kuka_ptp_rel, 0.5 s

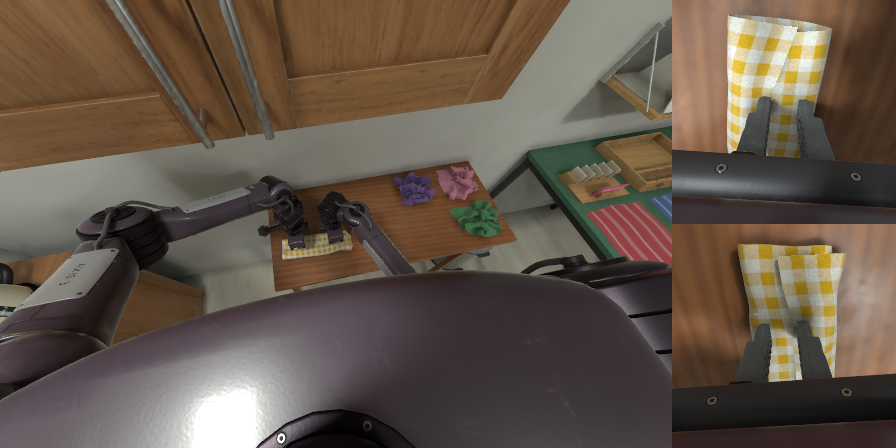R joints 4 0 -20 83 -27 -87 -44, 432 -66 794, 0 0 -100, -100 0 0, 22. L joints 60 17 -98 73 -65 -23 53, 438 53 793, 0 0 -100, 100 0 0, 22. Torso joints 838. Base. Head -12 63. Camera 116 -12 1529, 44 -9 -89, -20 -98 0

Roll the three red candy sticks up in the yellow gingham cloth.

R: PTP_REL {A1 -4.60, A2 1.56, A3 -1.28, A4 5.13, A5 -0.12, A6 -0.30, A7 1.47}
R: GRIP(22.1)
L: PTP_REL {A1 -1.54, A2 2.58, A3 -0.18, A4 6.80, A5 -0.46, A6 -3.31, A7 3.69}
